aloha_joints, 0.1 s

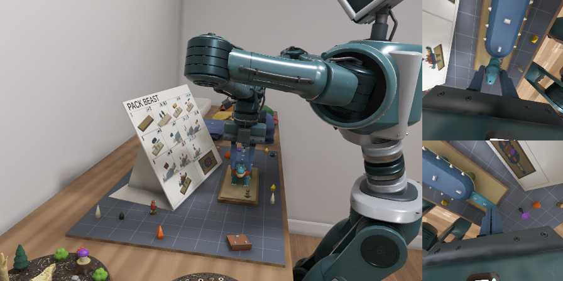R joints 92 25 -100 112 -92 81 20, 375 -50 111, 1 0 -100, 92 -40 1, 1. L joints 102 45 -114 134 -95 73 19, 307 147 105, 1 0 -100, -94 -34 -1, 34. Torso joints 408. Base. Camera -64 1092 461, 43 -86 -28, -89 -46 7
[1.777, 0.778, -1.989, 2.347, -1.664, 1.270, 0.334, 0.31, 1.607, 0.444, -1.752, 1.962, -1.611, 1.407, 0.357, 0.01, 0.408, 0.000, 0.000, 0.000]

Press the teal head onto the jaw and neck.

[1.775, 0.778, -1.990, 2.346, -1.666, 1.270, 0.334, 0.43, 1.606, 0.443, -1.753, 1.962, -1.612, 1.406, 0.357, 0.05, 0.408, 0.000, 0.000, 0.000]
